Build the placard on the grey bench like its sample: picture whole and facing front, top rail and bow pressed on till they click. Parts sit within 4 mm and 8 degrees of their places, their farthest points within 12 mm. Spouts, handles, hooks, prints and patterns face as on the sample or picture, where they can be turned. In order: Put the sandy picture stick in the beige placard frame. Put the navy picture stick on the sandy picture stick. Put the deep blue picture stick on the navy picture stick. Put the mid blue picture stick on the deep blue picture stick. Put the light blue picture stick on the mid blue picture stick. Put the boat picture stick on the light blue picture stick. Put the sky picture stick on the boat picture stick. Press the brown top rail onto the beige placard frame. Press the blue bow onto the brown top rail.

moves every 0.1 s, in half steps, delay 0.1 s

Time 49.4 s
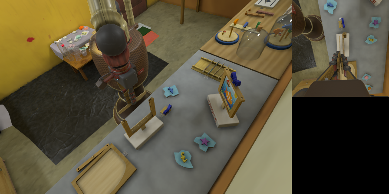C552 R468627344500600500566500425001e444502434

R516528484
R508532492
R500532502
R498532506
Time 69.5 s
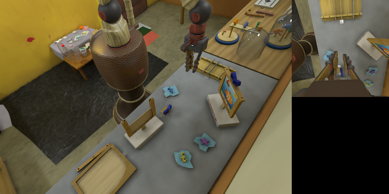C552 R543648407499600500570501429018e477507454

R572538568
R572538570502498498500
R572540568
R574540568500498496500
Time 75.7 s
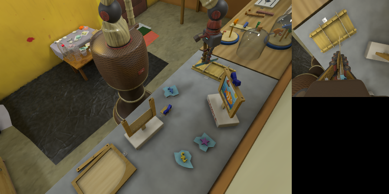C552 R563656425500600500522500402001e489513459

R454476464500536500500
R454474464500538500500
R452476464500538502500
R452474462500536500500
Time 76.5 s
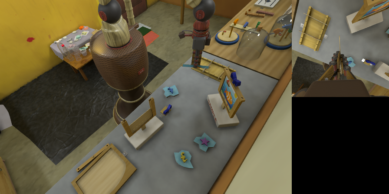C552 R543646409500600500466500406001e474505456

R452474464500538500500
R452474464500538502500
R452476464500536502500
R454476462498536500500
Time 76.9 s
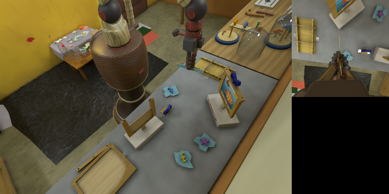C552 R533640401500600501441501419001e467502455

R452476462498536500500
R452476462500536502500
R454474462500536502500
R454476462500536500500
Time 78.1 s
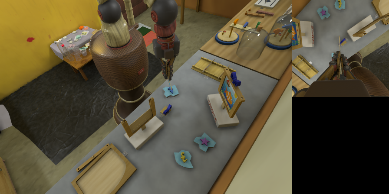C552 R503627375500600501401500490001e452497452

R450492460498536502500
R450494460500538500500
R450496462500538500500
R450500462498536500500
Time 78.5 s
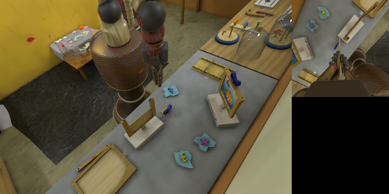C552 R492626366500600501402500519001e449498448

R450500462498536502500
R450500462500536502500
R452498460500536500500
R452500462498536500500
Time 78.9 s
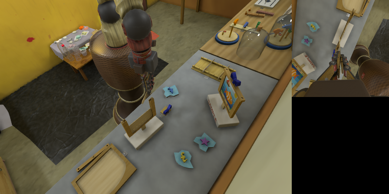C552 R482626357500600501410500545001e447499443

R450500462498536502500
R450500464498536502500
R454500464500536500500
R464502472500528500500
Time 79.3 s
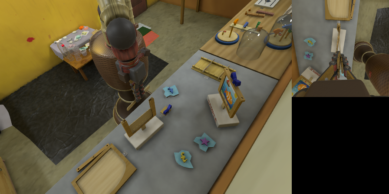C552 R471627349500600500426500567001e444501438

R472502480498520502500
R482500490498512502500
R492498498500506500500
hold
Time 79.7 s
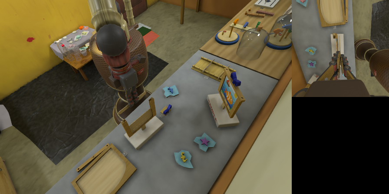C552 R467627345500600500434500575001e443502436

hold
R498500502498500500500
hold
R498498504
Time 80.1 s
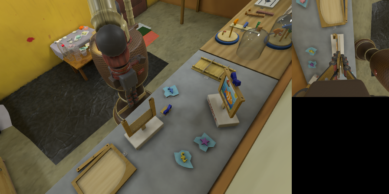C552 R467627345500600500434500575001e443502436

hold
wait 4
R502500506
hold
R500498506
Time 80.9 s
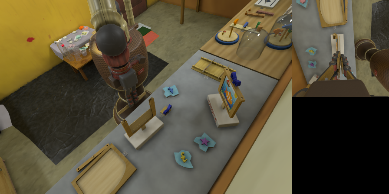C552 R467627345500600500434500575001e443502436

hold
hold
hold
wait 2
R506502496
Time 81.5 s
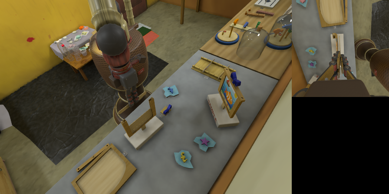C552 R467627345500600500434500575001e443502436

R514508488
R518516484
R516524486
R508530494
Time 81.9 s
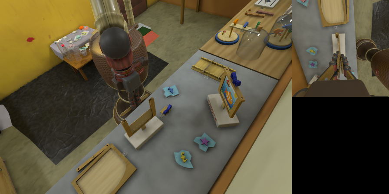C552 R471630342500600500434500575001e445504432

R500532500
R498532504
R498534504
R500542504
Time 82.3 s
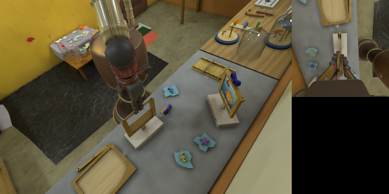C552 R471637341500600500434500575001e446507428

R500550504
R498544502
R498530502
R498518504
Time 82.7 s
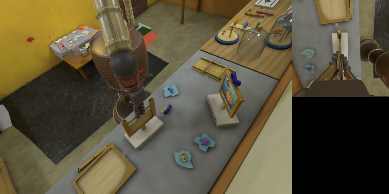C552 R471647341500600500434500575001e447511424

R498510504
hold
hold
R500502504500500500512
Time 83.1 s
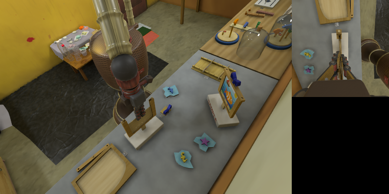C552 R471649341500600500434500575001e447511423

hold
R498502504
hold
hold
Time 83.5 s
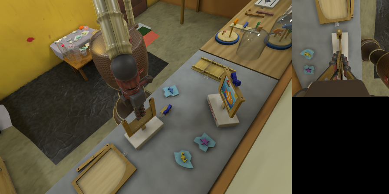C552 R471649341500600500434500575004e447512423

hold
hold
hold
hold
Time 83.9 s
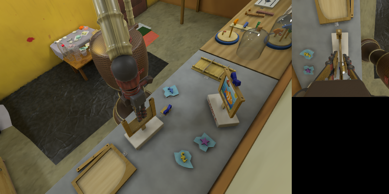C552 R471649341500600500434500575018e447511423

hold
R500486502
R500470504
R500442504
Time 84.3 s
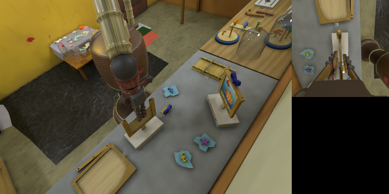C552 R471646341500600500434500575018e447510425

R502422508
R516414516
R532422528
R556444544
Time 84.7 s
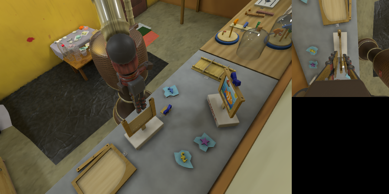C552 R475629344500600500434500575018e446503434

R576466558
R586482566502498500500
R588486568
R588486568
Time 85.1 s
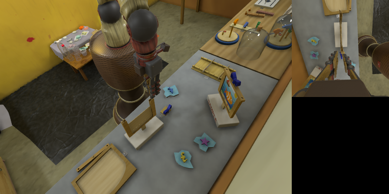C552 R493624357499600500433500574018e451500443

R588486570500498498500
R588488570
R590488568
R590488566502498500500
